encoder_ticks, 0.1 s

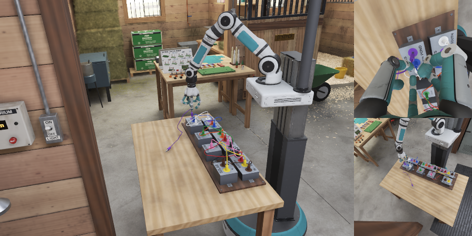R joints 27 40 109 0 31 -146, 509 -226 164, 0 -1 -100, -50 86 -1, 33, tips 0 -12 141, 26 -8 108, 18 25 147, -18 25 147, -26 -8 108. Torso joints 882. Base. Camera 620 1524 891, 0 -91 -42, -100 2 -5
2351,2504,3285,2043,2399,382,33,0,-12,141,26,-8,108,18,25,147,-18,25,147,-26,-8,108,882,0,0,2048

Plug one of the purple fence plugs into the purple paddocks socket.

2351,2504,3286,2043,2399,382,43,0,-29,146,26,-8,109,18,25,147,-18,25,147,-26,-8,109,882,0,0,2048
